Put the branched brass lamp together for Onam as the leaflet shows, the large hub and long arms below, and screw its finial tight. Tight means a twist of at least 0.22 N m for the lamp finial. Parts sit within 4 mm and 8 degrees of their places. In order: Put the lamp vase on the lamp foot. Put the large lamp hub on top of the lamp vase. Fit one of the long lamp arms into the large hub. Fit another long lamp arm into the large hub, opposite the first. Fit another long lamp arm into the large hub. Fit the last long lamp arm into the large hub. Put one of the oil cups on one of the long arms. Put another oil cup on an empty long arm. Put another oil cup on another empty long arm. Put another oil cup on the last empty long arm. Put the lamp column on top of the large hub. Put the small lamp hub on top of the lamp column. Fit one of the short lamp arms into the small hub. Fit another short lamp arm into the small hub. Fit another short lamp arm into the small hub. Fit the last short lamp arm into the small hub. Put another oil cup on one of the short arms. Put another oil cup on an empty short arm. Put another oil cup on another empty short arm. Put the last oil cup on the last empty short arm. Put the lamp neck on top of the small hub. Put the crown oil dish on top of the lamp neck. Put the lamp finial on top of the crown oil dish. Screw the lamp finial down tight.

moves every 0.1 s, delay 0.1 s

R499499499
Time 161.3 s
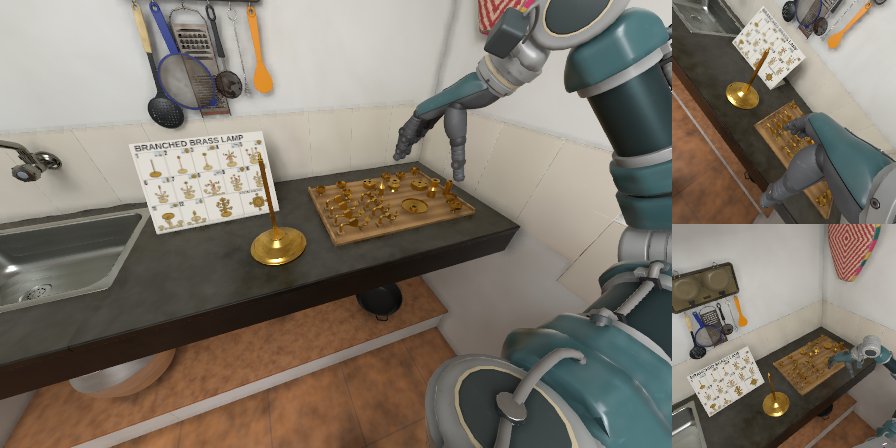C538 R540539345500600499436500577096t515488623i521606624m504606625r487607622l472604602e604547294 E460538

Rm500498500
Ri498500500m500481499r500489501l500498501
Ri496500500m500456485r500458494l502476507
Ri495500500m502444462r502436467l506446496
Rm502458456r503448447l507439468
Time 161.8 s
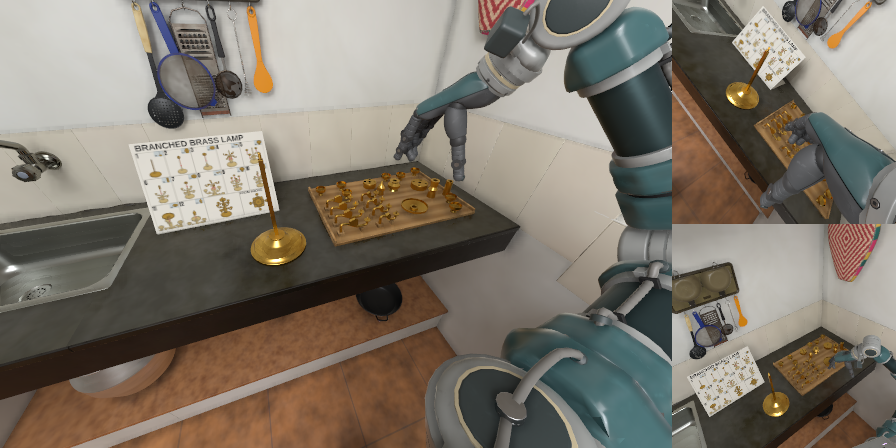C538 R540539345500600499436500577086t515488623i518605624m504573618r487578620l473590608e604547294 E460538

Ri498500500m502482468r502476456l504462454
Rl502488463
Rm500499494l500500483
Rm500500496r500501495l501500495
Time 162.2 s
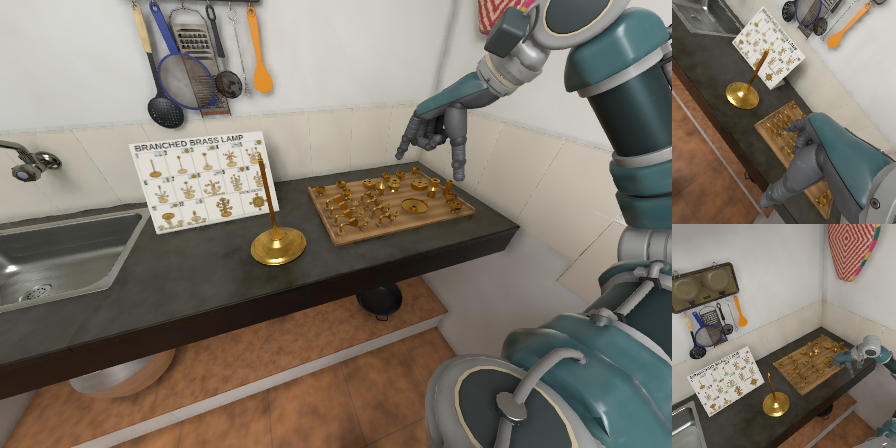C538 R540539345500600499436500577072t515488623i516605624m506544578r490539571l478539563e604547294 E460538

R499498499r500501496
R499494499l500500499e501494498
R499488499l500500499e501488498
R499482498e502481496
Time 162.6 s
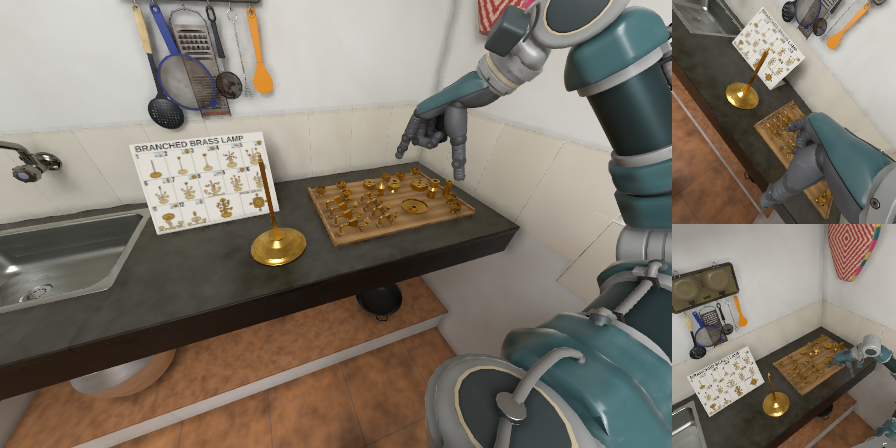C538 R540539345500600499436500577072t515488623i516605624m506544575r490540567l478539560e604548295 E460538

R499477498e501478498
R499472499e499476501
R499472499e497479505
R499477499e499481503
